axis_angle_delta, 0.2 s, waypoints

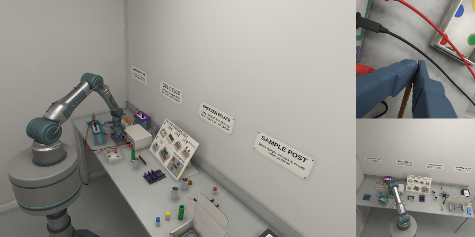R 522 257 904, -10 -17 -98, -99 -9 12, 1. Base. Camera -20 -1203 1920, 55 70 -45, 81 -58 8

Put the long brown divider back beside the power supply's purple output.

position: 0.0 0.0 -1.5; rotation: -0.16 -0.97 -0.18 0.1; gripper: 0.0
base: 0.0 0.0 0.0
